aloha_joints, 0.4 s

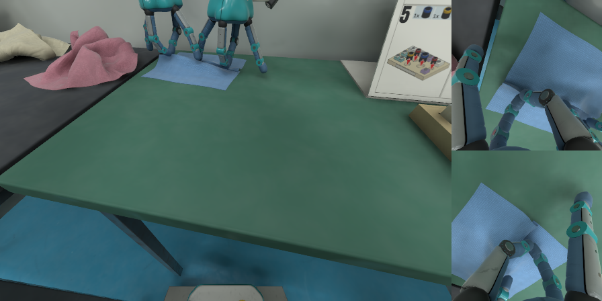R joints 85 10 -65 46 77 -86 -106, 567 -6 802, 2 4 -100, -92 40 0, 0, tips 0 3 120, 80 0 120, 0 11 122, -73 0 122. L joints 86 23 -73 45 -92 84 6, 611 127 812, 0 -3 -100, 86 -52 1, 0, tips 0 -4 119, 75 0 122, 0 -11 119, -75 0 122. Torso joints 351. Base. Head 0 46. Camera 159 0 942, 69 0 -72, 0 -100 0
[1.500, 0.409, -1.277, 0.783, -1.599, 1.467, 0.113, 0.00, 0.000, -0.004, 0.119, 0.075, 0.000, 0.122, 0.000, -0.011, 0.119, -0.075, 0.000, 0.122, 1.481, 0.170, -1.133, 0.796, 1.337, -1.509, -1.848, 0.00, 0.000, 0.003, 0.120, 0.080, 0.000, 0.120, 0.000, 0.011, 0.122, -0.073, 0.000, 0.122, 0.351, 0.000, 0.000, 0.000, 0.000, 0.801]

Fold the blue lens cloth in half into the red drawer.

[1.503, 0.412, -1.275, 0.787, -1.596, 1.471, 0.115, 0.00, 0.000, -0.019, 0.106, 0.075, 0.000, 0.122, 0.000, 0.011, 0.103, -0.075, 0.000, 0.122, 1.477, 0.181, -1.131, 0.820, 1.334, -1.503, -1.836, 0.02, 0.000, -0.005, 0.122, 0.097, 0.000, 0.108, 0.000, 0.012, 0.123, -0.096, 0.000, 0.109, 0.351, 0.000, 0.000, 0.000, -0.002, 0.801]
